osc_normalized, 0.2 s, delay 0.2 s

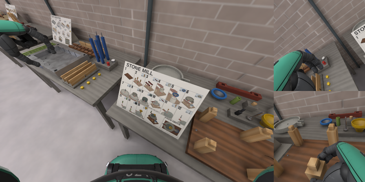R 114 -473 123, 36 67 -65, 88 -48 0, 29, tips 15 23 124, 22 68 125, 5 67 125, -10 43 56, -22 42 51. L 444 328 381, 23 -11 -97, -88 41 -26, 50, tips 15 -14 124, 24 -79 126, 6 -79 126, -10 -40 66, -21 -39 59. Base. Head 0 42. Camera 146 0 550, 64 0 -77, 0 -100 0

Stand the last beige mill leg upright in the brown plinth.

[0.001, 0.000, -0.031, 0.000, 0.000, 0.000, 0.70, 0.000, 0.000, 0.000, 0.000, 0.000, 0.000, 0.000, 0.000, 0.000, 0.000, 0.000, 0.000, 0.000, 0.000, 0.000, 0.000, 0.000, 0.000, 0.000, 0.000, 0.000, -0.05, 0.000, 0.000, 0.000, 0.000, 0.000, 0.000, 0.000, 0.000, 0.000, 0.000, 0.000, 0.000, 0.000, 0.000, 0.000, 0.000, 0.000, 0.000, 0.000, 0.000]
